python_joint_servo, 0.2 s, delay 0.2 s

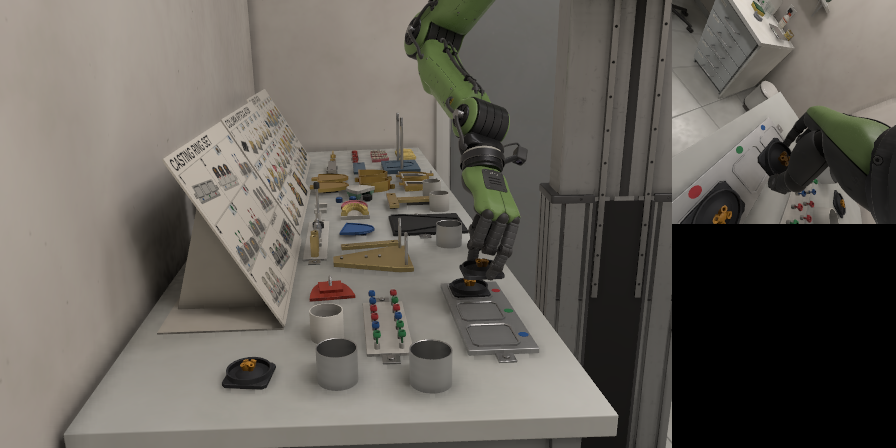R joints -48 32 120 -33 9, 236 -295 87, 8 -26 -96, 95 30 0, 32, tips 15 14 125, 15 77 125, 6 45 63, -10 43 56. Torso joints 929. Base. Camera 1091 -408 406, -95 -11 -28, -11 99 -4
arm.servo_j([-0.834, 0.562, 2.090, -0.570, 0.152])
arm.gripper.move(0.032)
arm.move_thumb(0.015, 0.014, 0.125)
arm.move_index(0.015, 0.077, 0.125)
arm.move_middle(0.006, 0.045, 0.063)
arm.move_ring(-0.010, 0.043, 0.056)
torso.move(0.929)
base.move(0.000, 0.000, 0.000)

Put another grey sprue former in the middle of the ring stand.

arm.servo_j([-0.840, 0.570, 2.103, -0.577, 0.161])
arm.gripper.move(0.017)
arm.move_thumb(0.016, 0.023, 0.124)
arm.move_index(0.016, 0.069, 0.124)
torso.move(0.887)
